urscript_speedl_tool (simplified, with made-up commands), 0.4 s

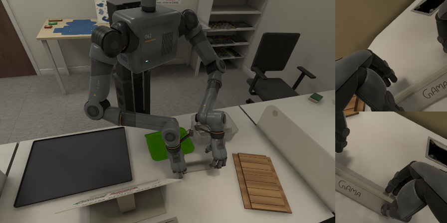R 118 780 456, 14 94 32, 20 29 -94, 26, tips 16 24 124, 25 63 124, 6 69 124, -13 40 64. L 266 754 472, -1 100 3, -22 -3 98, 60, tips 17 15 121, 25 -61 124, 6 -62 125, -14 -62 121. Base. Camera 814, 5 68 73, 100 -7 0

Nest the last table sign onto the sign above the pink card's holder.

right: speedl(in_tool([0.022, -0.003, -0.002, 0.34, 0.00, 0.07]), a=5)
right: rq_move(226)
right: set_thumb([0.000, 0.000, 0.000])
right: set_index([0.000, 0.000, 0.000])
right: set_middle([0.000, -0.002, -0.001])
right: set_ring([0.000, 0.003, -0.005])
left: speedl(in_tool([0.000, 0.000, 0.000, 0.00, 0.00, 0.00]), a=5)
left: rq_move(97)
left: set_thumb([0.000, 0.000, 0.000])
left: set_index([0.000, 0.000, 0.000])
left: set_middle([0.000, 0.000, 0.000])
left: set_ring([0.000, 0.000, 0.000])
set_base([0.000, 0.000, 0.000])
